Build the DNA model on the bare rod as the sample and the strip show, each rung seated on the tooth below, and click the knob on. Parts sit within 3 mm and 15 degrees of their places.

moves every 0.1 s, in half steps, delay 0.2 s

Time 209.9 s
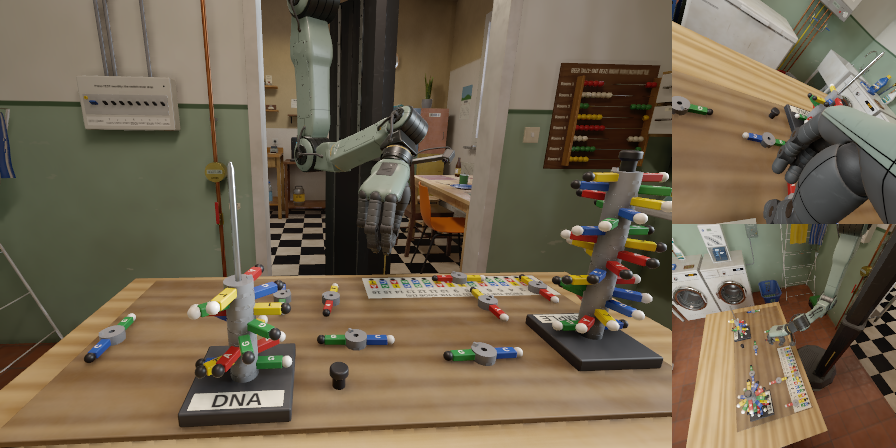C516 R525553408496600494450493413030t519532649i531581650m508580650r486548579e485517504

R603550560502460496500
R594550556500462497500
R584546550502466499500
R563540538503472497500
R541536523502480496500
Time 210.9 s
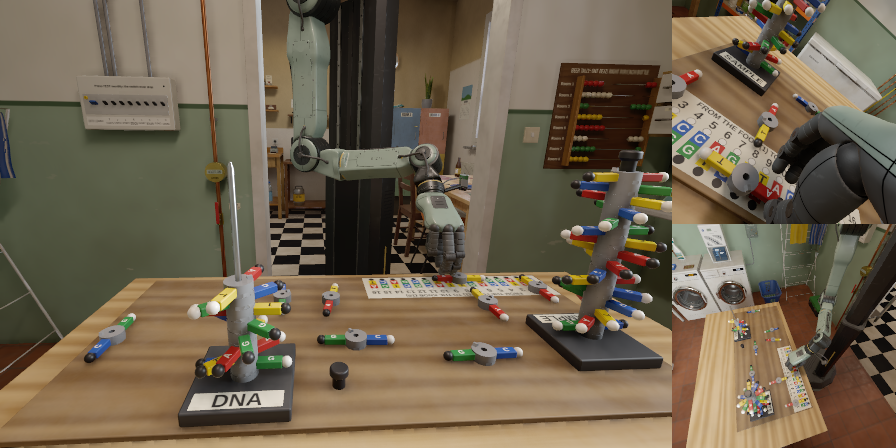C516 R563573431500600494503494400030t519532649i531581650m508581650r486548579e482517506

R500500500
R500508500t500504500i500498500m500496500
R500524500t500507500i500494500m500495500
R500530500t500505500i500491500m500495500
R500524500t500504500i500496500m500494500
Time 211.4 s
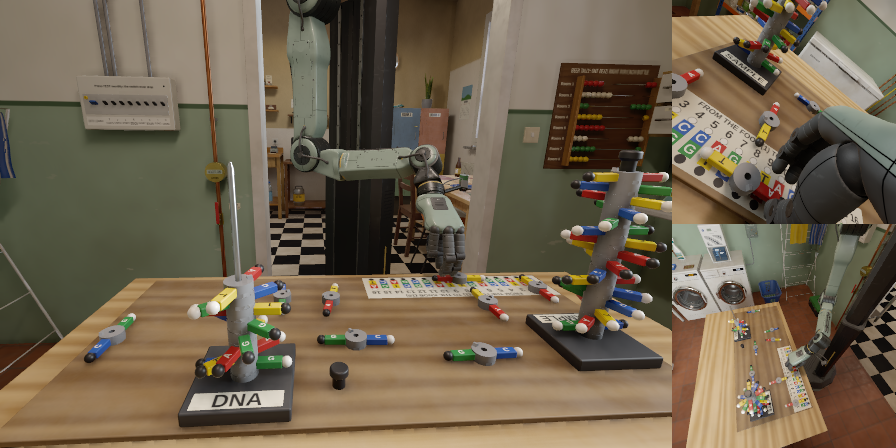C516 R563574431500600495503495400028t519532649i531581650m508580650r486548579e482517506

R500514500t500504500i500496500m500494500
Rt500504500i500497500m500496500
Rt501505499i499497500m500498499
R500502500t502518494i498491497m499492496r500500497
Rt503527490i498487496m499487494r500500496
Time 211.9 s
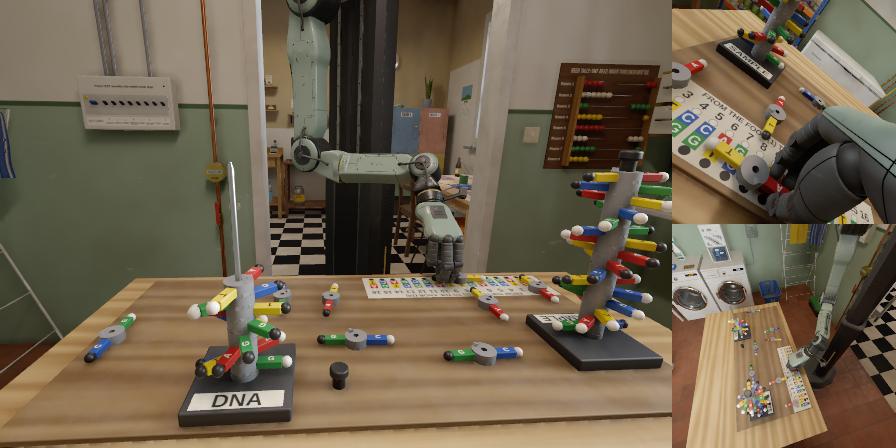C516 R563579431500600495503495400013t519539649i531572650m508571650r486548579e482517506

Rt503524491i498488496m499488495
Rr500500497
R500492500t502520493i498490497m499490496r500500497
R500478500t502517494i499491497m499491496r500500497
R492458494500504500500t501515495i499492497m500493497r500501497
